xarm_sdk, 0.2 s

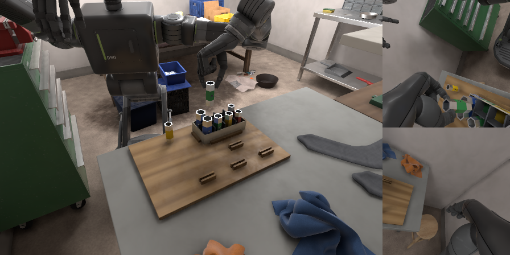R 436 -15 337, 0 0 -100, 100 0 0, 96, tips 15 -12 123, 21 106 124, 4 106 125, -13 107 122, -28 104 102. L 443 321 180, 31 -6 -95, 15 99 -1, 10, tips 15 -29 124, 15 -63 126, 7 -45 63, -10 -42 57, -22 -41 52. Camera 1013 225 467, -79 5 -61, 8 100 -2
right.set_servo_cartesian([436.1, -14.6, 337.3, -179.9, 0.1, 90.0])
right.set_gripper_position(850)
right.move_thumb(14.9, -12.0, 123.1)
right.move_index(21.1, 105.6, 124.2)
right.move_middle(3.9, 106.3, 125.3)
right.move_ring(-12.6, 106.7, 121.6)
right.move_little(-28.2, 104.3, 102.2)
left.set_servo_cartesian([443.1, 320.6, 180.2, -179.3, 18.4, 171.6])
left.set_gripper_position(88)
left.move_thumb(15.3, -29.1, 124.1)
left.move_index(15.1, -63.2, 125.5)
left.move_middle(6.7, -44.9, 62.8)
left.move_ring(-10.1, -41.8, 56.6)
left.move_little(-21.7, -41.4, 51.5)

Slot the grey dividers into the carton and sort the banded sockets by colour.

right.set_servo_cartesian([436.5, -15.0, 337.1, -179.9, 0.0, 90.0])
left.set_servo_cartesian([438.9, 327.9, 170.0, -179.4, 17.8, 170.5])
left.set_gripper_position(0)
left.move_thumb(16.2, -40.6, 121.1)
left.move_index(16.7, -52.1, 122.5)
left.move_middle(6.6, -44.5, 63.0)
left.move_ring(-10.4, -41.6, 56.9)
left.move_little(-21.3, -41.3, 51.4)
